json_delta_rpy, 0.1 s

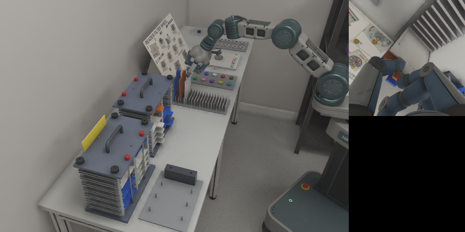R 384 -713 163, 22 -38 -90, 86 51 -1, 22, tips 0 -19 159, -11 0 139, 0 22 157, 22 0 98. Base. Camera 1333 257 951, -52 -59 -62, -75 66 1

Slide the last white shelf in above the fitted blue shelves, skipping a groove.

{"arm": {"grip": 0.05, "index": {"index_x": 8.9, "index_y": 0.0, "index_z": 6.5}}}
